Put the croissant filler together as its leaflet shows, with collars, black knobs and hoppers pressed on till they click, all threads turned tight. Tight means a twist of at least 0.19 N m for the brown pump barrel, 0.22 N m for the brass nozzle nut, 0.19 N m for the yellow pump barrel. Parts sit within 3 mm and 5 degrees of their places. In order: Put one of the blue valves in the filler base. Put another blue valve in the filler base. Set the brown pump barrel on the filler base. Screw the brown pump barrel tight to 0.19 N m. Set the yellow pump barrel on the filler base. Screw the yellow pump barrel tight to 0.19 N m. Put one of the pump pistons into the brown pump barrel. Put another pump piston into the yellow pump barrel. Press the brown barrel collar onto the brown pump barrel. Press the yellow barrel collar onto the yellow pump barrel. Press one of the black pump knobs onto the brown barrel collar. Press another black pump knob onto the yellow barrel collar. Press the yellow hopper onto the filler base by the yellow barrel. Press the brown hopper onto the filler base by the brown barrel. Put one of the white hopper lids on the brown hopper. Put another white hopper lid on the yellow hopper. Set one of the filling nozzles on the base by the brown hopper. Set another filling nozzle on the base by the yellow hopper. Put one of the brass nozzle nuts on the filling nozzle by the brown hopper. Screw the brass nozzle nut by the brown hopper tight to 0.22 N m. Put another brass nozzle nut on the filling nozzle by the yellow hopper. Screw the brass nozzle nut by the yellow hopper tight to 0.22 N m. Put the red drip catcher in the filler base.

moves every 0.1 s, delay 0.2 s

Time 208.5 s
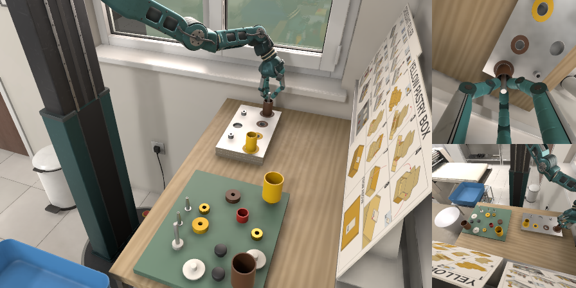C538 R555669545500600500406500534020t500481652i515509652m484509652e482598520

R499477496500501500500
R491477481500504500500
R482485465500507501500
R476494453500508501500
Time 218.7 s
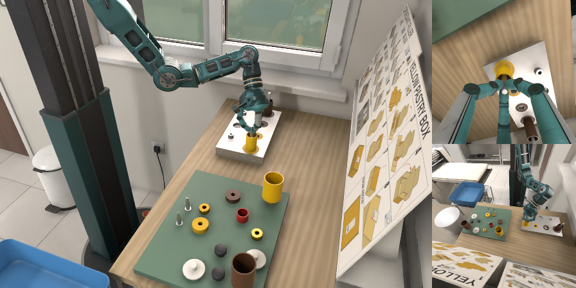C538 R533669487501600500473500596006t500490652i510506651m490506651e464621494

R500500500
R500499500
hold
hold
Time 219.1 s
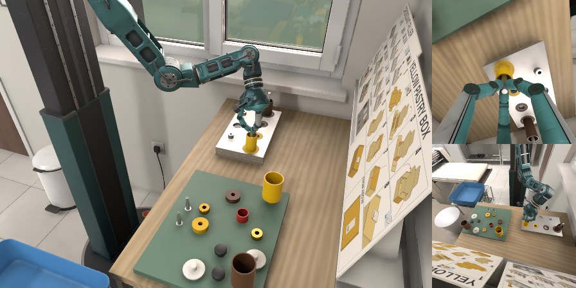C538 R533669487500600500473500596006t500490652i510506651m490506651e464621494

R500500500t500507496i490494495m510495495
Rt500500499i499500500m501500500
Rt500499500i501500500m499500500
Rt500499500i501501500m499501500
Rt500499500i502501499m498501499
Rt500498499i502501499m498501499
Rt500492500i506503500m494503500
Rt500493500m495503501
Ri503502501m497502501
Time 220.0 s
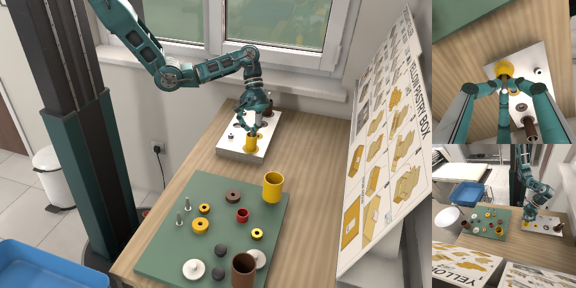C538 R533669487500600500473500596012t500487652i513507651m487507651e464621494

R500497500t500496501i503502501m497502501
R500487500t500492501i507504501m493504501
R500479495500499500500t500487500i512507500m488507500
R503485476500495500500t500485500i514508500m486508500
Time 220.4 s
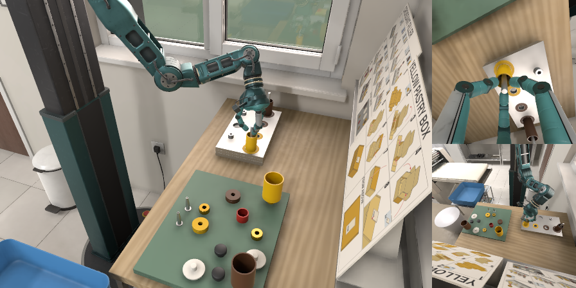C538 R533668487500600500473500596024t500480652i518510652m483510652e464621494

R504497457500491500500i510506500
R504507447500489500500
R502512446500488499500
R496515446500488500500
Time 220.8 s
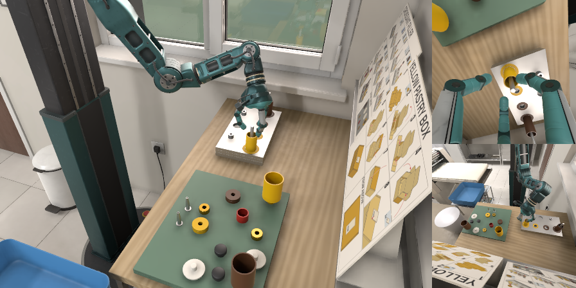C538 R534663475500600500464500593056t500463653i531518653m468518652e464621488

R489516448500488500500
R481515451499488499500
R473516454499488499500
R468517458499489499500
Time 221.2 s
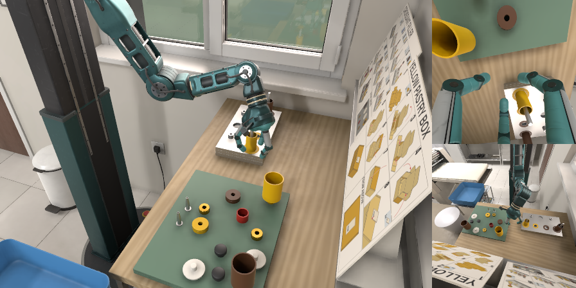C538 R532669455499600501450499587059t500463653i532519653m467519652e460623481

R467520461500489500500
R472527468500491500500
R479532477500494500500
R489529489499497500500
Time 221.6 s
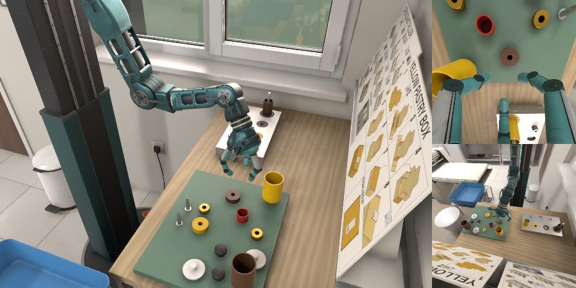C538 R520676437500600500437500577059t500463653i533519653m467519652e448627476

R496521496
R500510500
R500503500
hold
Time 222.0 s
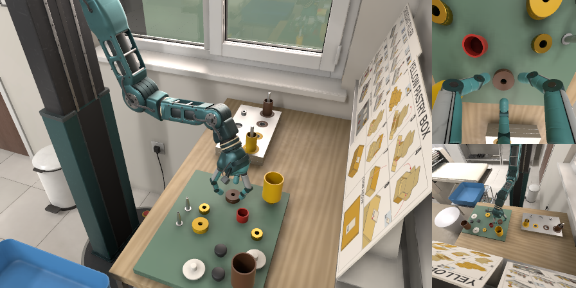C538 R514688431500600500432500574059t500463653i533519653m467519652e444628475

R500500500
hold
R501503501
R501506501
R501509500
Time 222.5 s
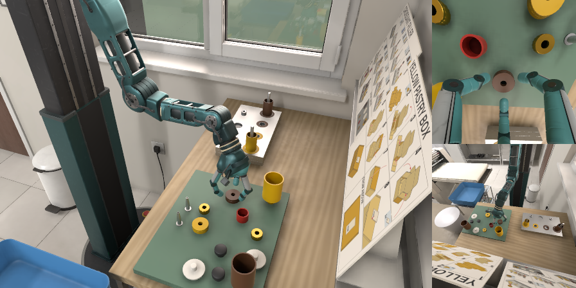C538 R514689431500600500432500574059t500463653i533519653m467519652e444628475

R500510500
R500509500
R500506500
hold
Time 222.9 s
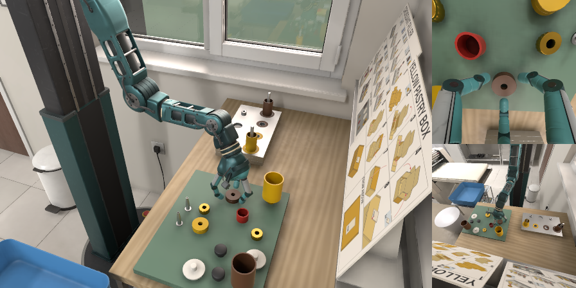C538 R514693431500600500432500574059t500463653i533519653m467519652e444628475

hold
Rt500501500i499500500
R500500500500499500500t500506500i495497500m504497500
hold
Rt500506500i495497500
Rt500506500i495497500m504497500
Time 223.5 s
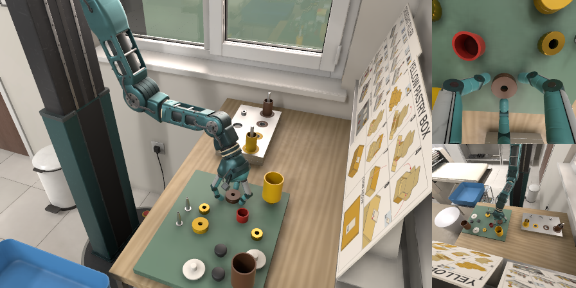C538 R515693431500600500432500573054t500466653i530518653m469518652e445628475

Rt500505500i495497500m504498500
Rt500503500i498499500m504498500
Rt500504498i495497498m504498498
R500499500t500510496i487493494m512493495
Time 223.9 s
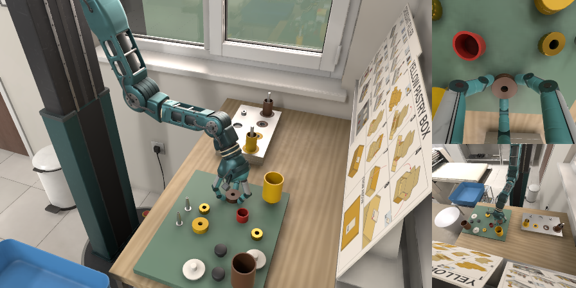C538 R514693431500600500432500573045t500471653i527515653m472516653e445628475

R499494502t500516493i480488490m519489491
R499487506t500517493i478488490m521488491
R497481517
R495477529
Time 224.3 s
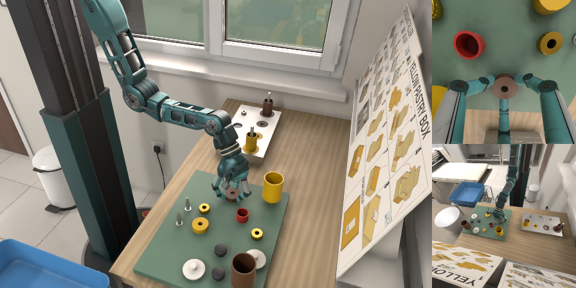C538 R514692432500600500432500573041t500473652i525514652m474515652e444628475

R493474541
R492473547501499500500
R492474549
R492475549501499500500
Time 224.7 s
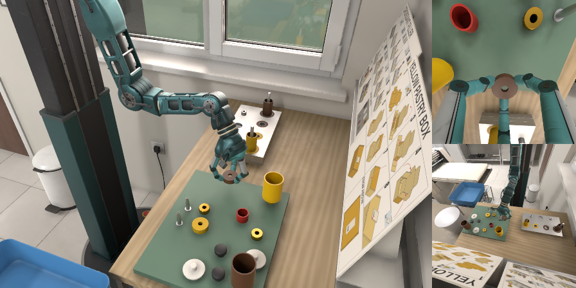C538 R512680448500600500431501573041t500473652i525514652m474515652e437630482

R494475550500499500500
R496475551
R501475551501499501500
R506476551501498501500
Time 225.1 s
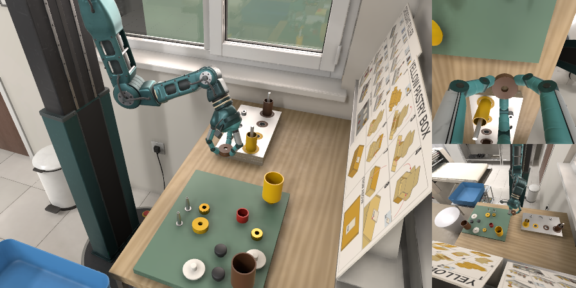C538 R509670468501600499430501572041t500473652i525514652m474515652e433631486

R512476550
R515476549
R519476548501499500500
R522477547
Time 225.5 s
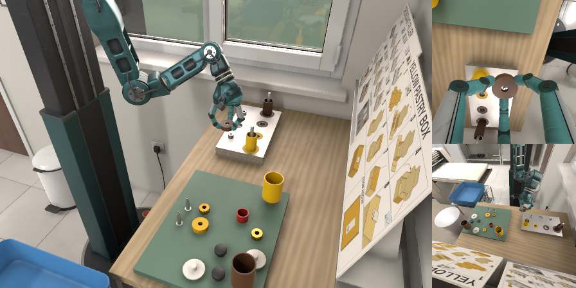C538 R513659489501600499429501571041t500473652i525514652m474515652e442630491

R525478545
R528478544501499501500
R530479543
R533479542500499500500
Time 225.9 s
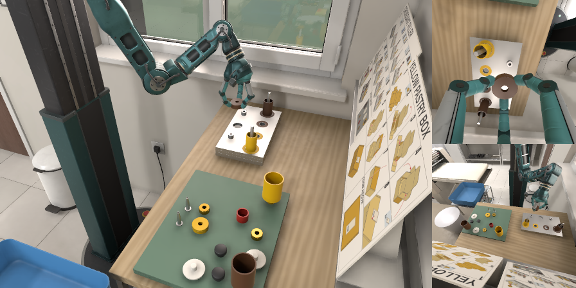C538 R523650508500600500428500570041t500473652i525514652m474515652e456624500

R533480540
R534480540500499499500
R534481540501499499500
R534481540501499500500
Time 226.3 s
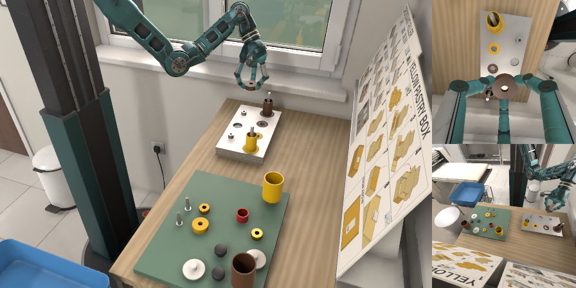C538 R537642525500600499428500569041t500473652i525514652m474515652e471612512

R532484538501499500500
R530488535
R522496526
R513502516t500515494i479488490m520490491
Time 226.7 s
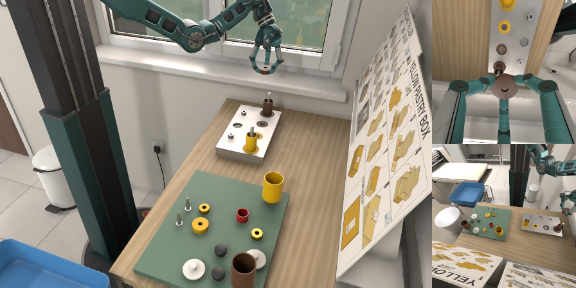C538 R551635541500600500427500568041t500473652i525514652m474515652e483595522

hold
R501501501m520490491
Rm520490491
Rm520490491
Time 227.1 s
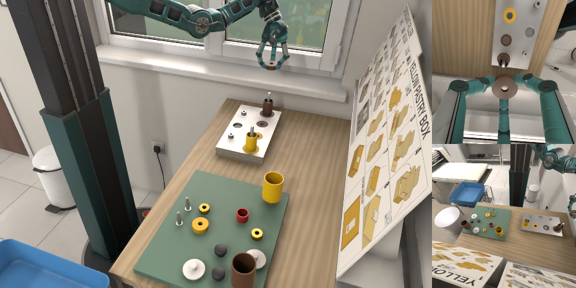C538 R555636545500600500427500568041t500473652i525514652m474515652e486589525

Rm520490491
Rm520490491
R500502500m520490491
R500508499m520490491e500508500
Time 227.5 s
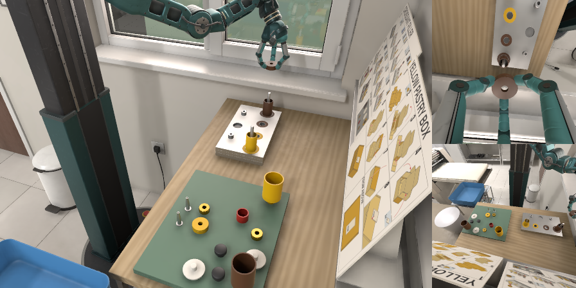C538 R555636545500600500427500568041t500473652i525514652m474515652e485589525

R499515499m520490491e500516500
R500523499m520490491e499522500
R501527500m520490491e499523500
R500527500m520490491e499524500
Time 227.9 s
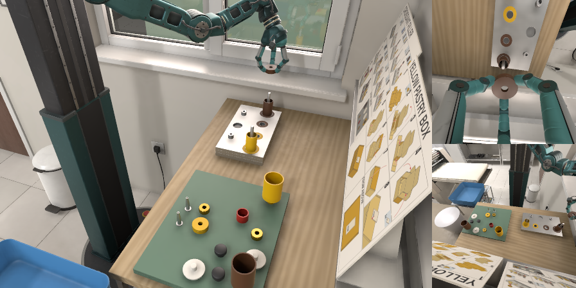C538 R555640545500600500427500568041t500473652i525514652m474515652e485593524

R500522500m520490491e499522500
R500520500m520490491e500521500
R500520500m520490491e500521501
R500521500m520490491e500522500
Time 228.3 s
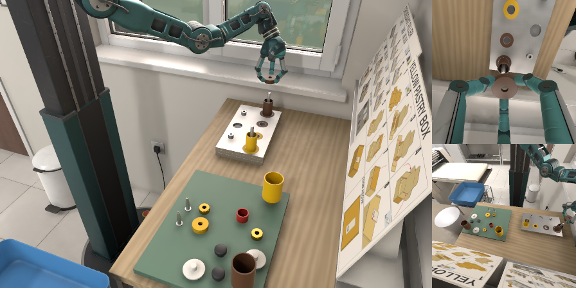C538 R555651545500600500427500568041t500473652i525514652m474515652e485602524

R500520500m520490491e500522500
R500516500m520490491e500521501
Rm521491491e500513501
R500501500m521491491
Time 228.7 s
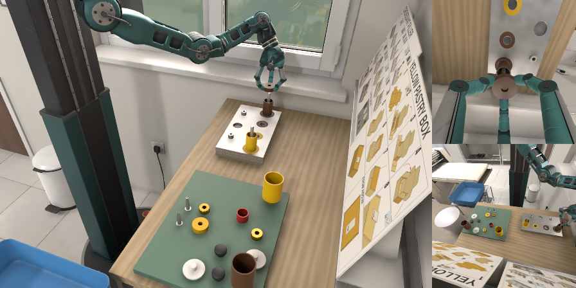C538 R555660545500600500427500568041t500473652i525514652m474515652e485611524

Rm521491491
Rm521491491
Rm521491491
Rm521491491
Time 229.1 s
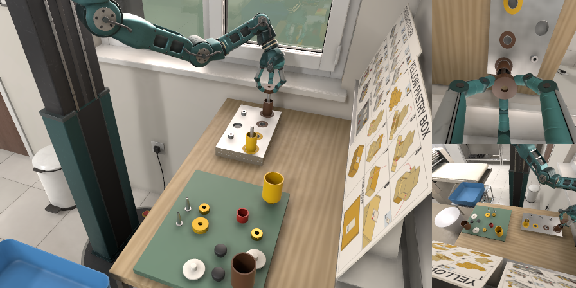C538 R555661545500600500427500568041t500473652i525514652m474515652e486614525

R501503500498500501500m521491491
R502505499496500502500m521491491
R501506499496499501500m521491491
R501507499m521491491
R500509500m521491491
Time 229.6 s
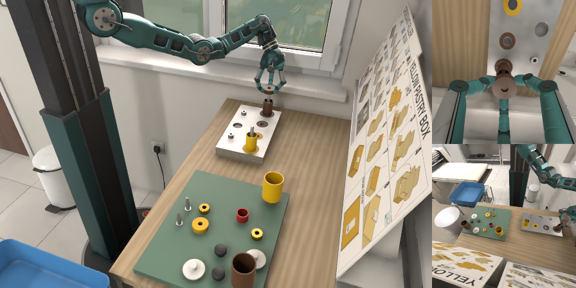C538 R555662545498600497427501568041t500473652i525514652m474515652e487612526

R500510500m521491491
R500512500i478488489m521491491
R499513500i478488489m521491491
R499512500i478488489m521491491
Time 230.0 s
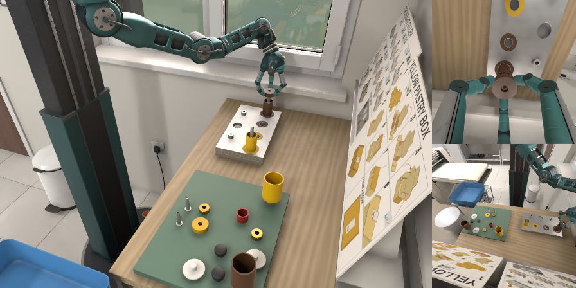C538 R555666545499600496426502567041t500473652i525514652m474515652e486612526

R499511500i478488489m521491491
R500509500i479489490m521491492
R500506500i479489490m521491492
R500504500i479489490m521491492
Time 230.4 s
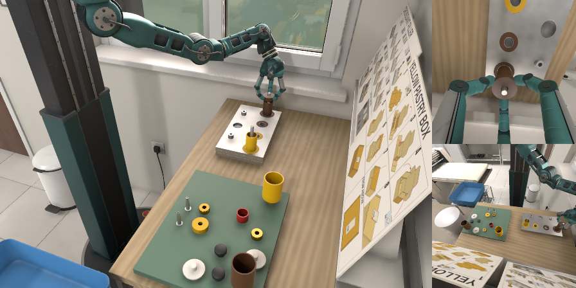C538 R555671545499600496426502567041t500473652i525514652m474515652e486612526

R500504500i478489490m521491491
R500505500i478489490m521491491
R500506500m521491491
Ri479489490m521491491
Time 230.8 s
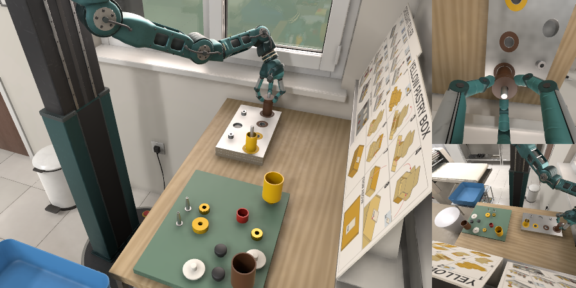C538 R555672545499600496426502567041t500473652i525514652m474515652e486612526

Ri478489490m521491491
Ri478489489m521491491
Ri478489490m521491491
Rt500517493i476487488m524490489
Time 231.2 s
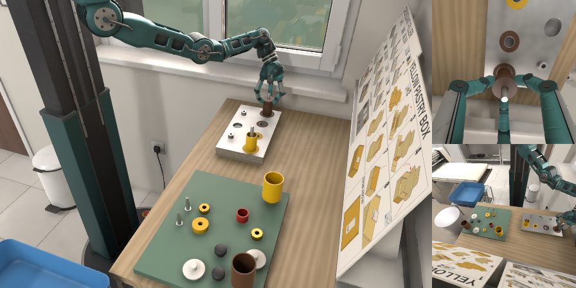C538 R555674545498600496426502567040t500473652i525514652m474515652e486612526

R500502500t500527487i465481477m535483479
R499504499t500534481i458477468m542478470
R499506499i458476467m542478470
R498510499i458476467m542479470
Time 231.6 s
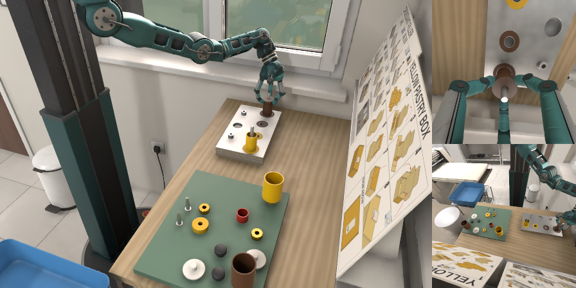C538 R555674545499600496426502567039t500474652i525514652m475515651e486612526

R497514499m542479470
R496518498i458477468m542479470
R496520498i458477469m542479471
R496522498
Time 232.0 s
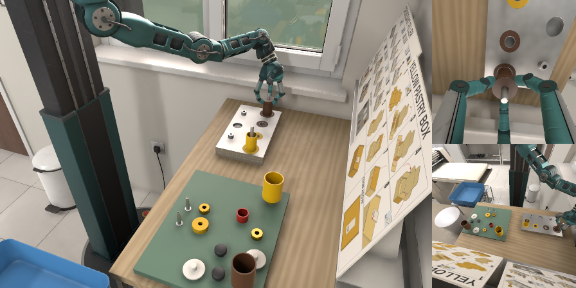C538 R555674545500600496426503567039t500475651i524514651m474515651e486612526

R495523498
R495523498
R496520498
R497516499
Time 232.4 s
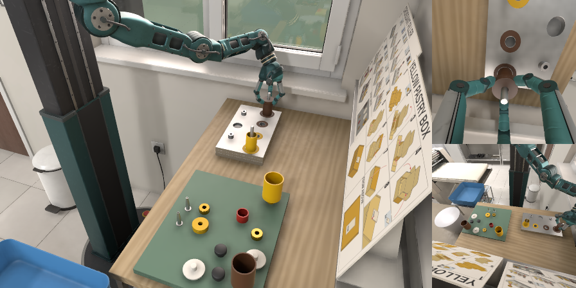C538 R555675545501600496426504567039t500474651i524514650m474515651e486611526

R497511499
R498507499
R499503499
R499499499
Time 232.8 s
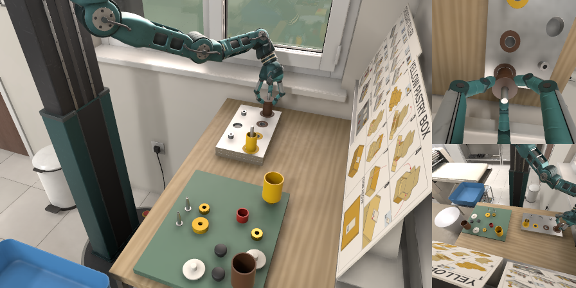C538 R555674545500600496426503567039t500475651i524514651m475515651e486612526

R499498499
hold
hold
R499498499500501500500t500521490i472484485m527484486
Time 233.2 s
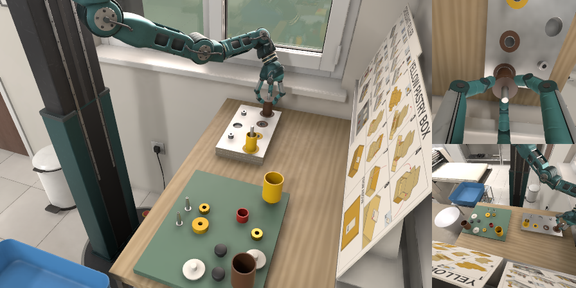C538 R556674545499600496426502567039t500475651i524514651m475515651e486612526

Rt500504499i495497499m505497499
Rt500499500i501500500m499500500
R499499500t500499500
Rt500499499i501501499m499500499
Rt500498499i502501499m499500499
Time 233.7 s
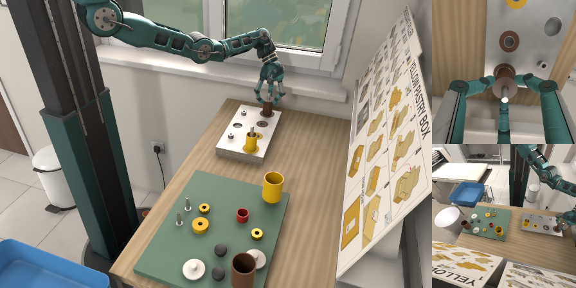C538 R555674545498600496427502568043t500472652i526515652m473516652e486612526

Rt500492500i506503500m495503500
Rt500490501m494504501
Rt500493501m495503501
Ri502501501m499501501
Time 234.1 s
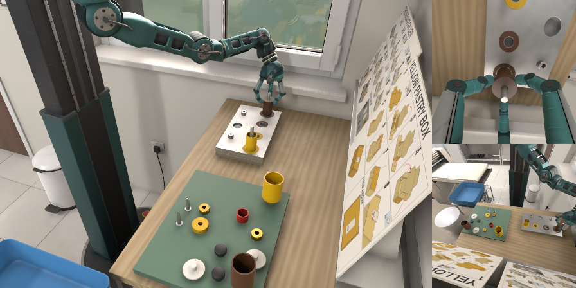C538 R555674545499600496427502568051t500467651i529517651m470517652e486612526

R499491499
R499479498
R496469490
R490464477501501500500
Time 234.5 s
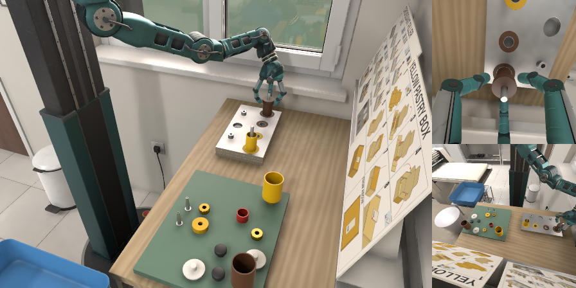C538 R555671545499600496427502568059t500463652i532519652m467519653e486613526

R483468463501502500500
R479478454500503500500
R477488448500503501500
R476494447500503501500
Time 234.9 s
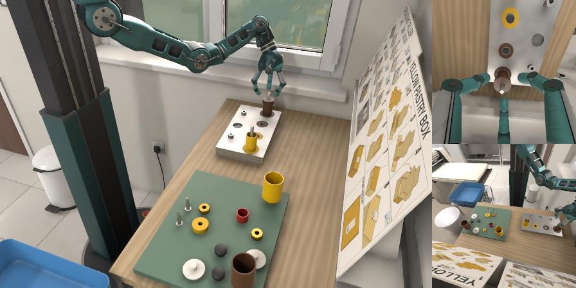C538 R551659537499600497428502569058t500463652i532519652m467519653e483620521

R476498447500503500500
R476500447499503500500
R477500447499504501500
R477500446500505501500
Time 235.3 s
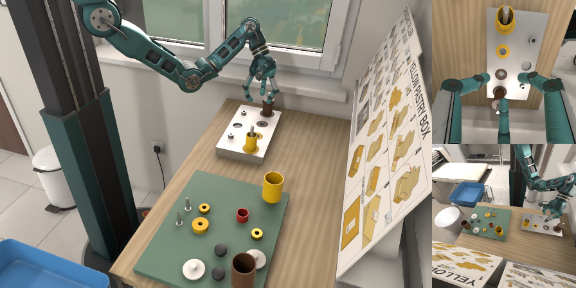C538 R540656513500600498431502572058t500463652i532519652m467519653e475635506

R477501447500506500500
R476501448500506500500
R476500448500507500500
R477500448500508500500
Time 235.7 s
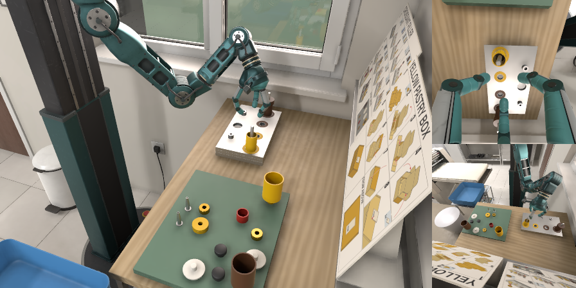C538 R532656493500600498436501577058t500463652i532519652m467519653e471641498

R477500447499510501500
R476500448499511501500
R477500448500512500500
R477500448500513500500
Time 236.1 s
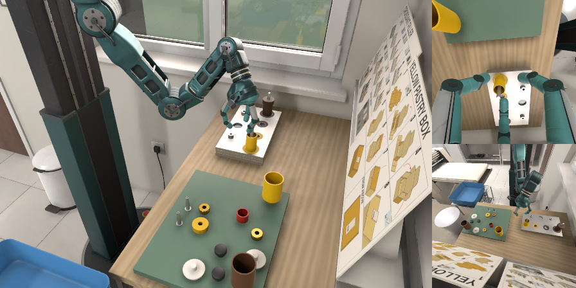C538 R521656471500600498445501584058t500463652i532519652m467519653e465645487

R477500448500514500500
R476500448499515500500
R477500448499515500500
R477500448499516500500
